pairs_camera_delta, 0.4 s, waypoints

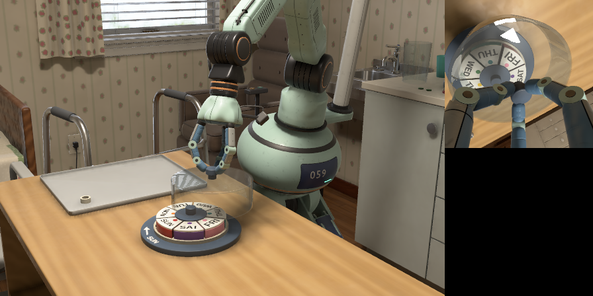R -17 40 1196, -13 99 2, -42 -3 -90, 20, tips 0 -14 145, 16 8 145, -19 10 146. Base. Camera 556, 0 -96 -30

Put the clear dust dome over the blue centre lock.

position x=-47 y=-1 z=+23 rotation rx=+0.2 ry=+4.9 rz=+1.8 grip=-15 thumb thumb_x=+0 thumb_y=+11 thumb_z=-5 index index_x=-20 index_y=-7 index_z=-10 middle middle_x=+20 middle_y=-9 middle_z=-10 | base forward=+0 left=+0 turn_left=+0.0
